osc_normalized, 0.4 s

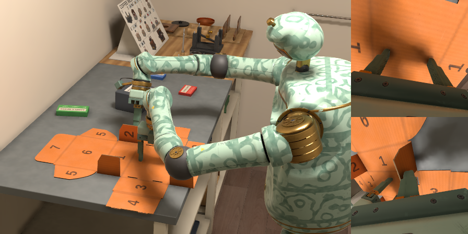R 612 -115 923, -1 41 -91, 0 -91 -41, 0. L 513 5 875, 0 -1 -100, -100 0 0, 83. Base. Camera 147 1577 1781, 17 -89 -42, -98 -22 5

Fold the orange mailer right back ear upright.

[0.000, 0.288, -0.232, 0.000, 0.000, 0.000, 0.99, 0.000, 0.000, 0.000, 0.000, 0.000, 0.000, -0.53, 0.000, 0.000, 0.000]
